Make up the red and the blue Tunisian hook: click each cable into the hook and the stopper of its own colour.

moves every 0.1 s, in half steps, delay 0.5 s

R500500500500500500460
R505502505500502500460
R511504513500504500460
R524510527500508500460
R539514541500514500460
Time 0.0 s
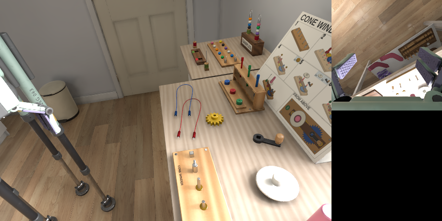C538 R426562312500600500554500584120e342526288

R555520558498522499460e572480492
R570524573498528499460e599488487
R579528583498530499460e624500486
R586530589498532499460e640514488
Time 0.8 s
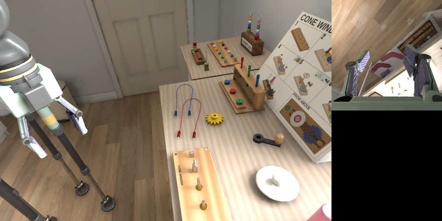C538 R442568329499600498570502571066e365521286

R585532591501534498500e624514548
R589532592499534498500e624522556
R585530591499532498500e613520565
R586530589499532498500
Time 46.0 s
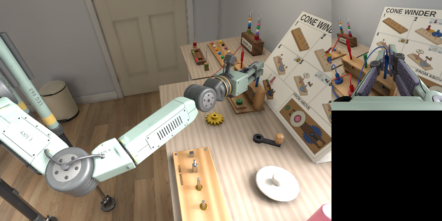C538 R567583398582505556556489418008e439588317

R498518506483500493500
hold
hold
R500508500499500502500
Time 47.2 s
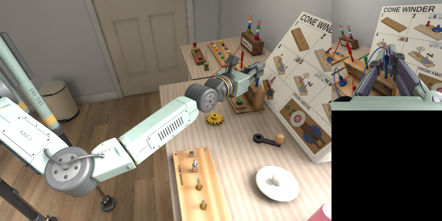C538 R567582398582505557557498418008e439587317

hold
hold
hold
hold
hold
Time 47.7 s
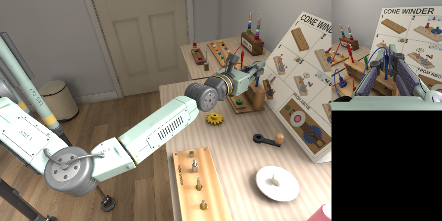C538 R567583398582505557557498418008e439587317

R495500495e496498493
R487498486499500502500e490500485
R476496475497500503500e481498472
R466490466497500505540e471492461
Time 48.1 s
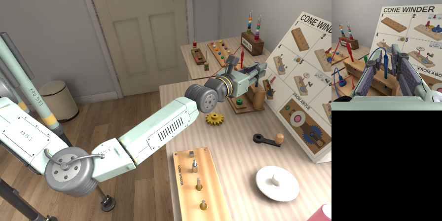C538 R567583398582505557557498418020e439587317

R456476455494500509500e465472447
R445458450490500516500e463446438
R442444453487500519500e465420439
R446440461486500521500
R458450472487500517500
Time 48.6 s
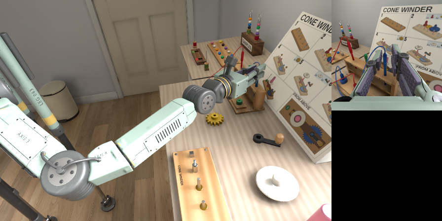C538 R564583394582507556557497418020e436587312

R472464482490500514500
R488484493
hold
hold
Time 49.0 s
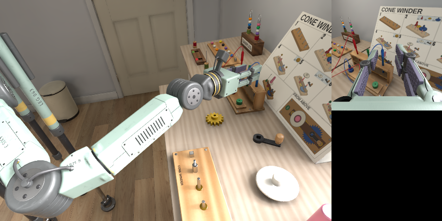C538 R553574384581520555556498418046e428574300

hold
hold
hold
hold
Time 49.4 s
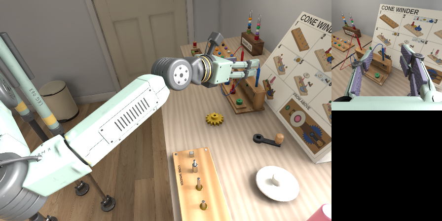C538 R548568381579529553557497418060e426567297

hold
hold
hold
hold
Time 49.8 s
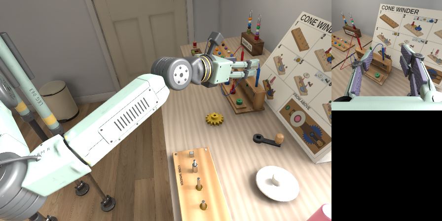C538 R548568381579529554557497418060e426567297

hold
hold
hold
hold
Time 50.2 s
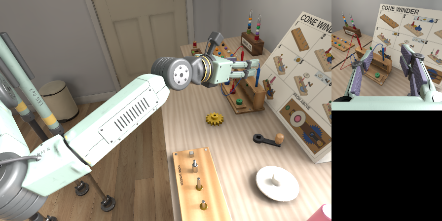C538 R548568381579529554557497418060e426567297

done
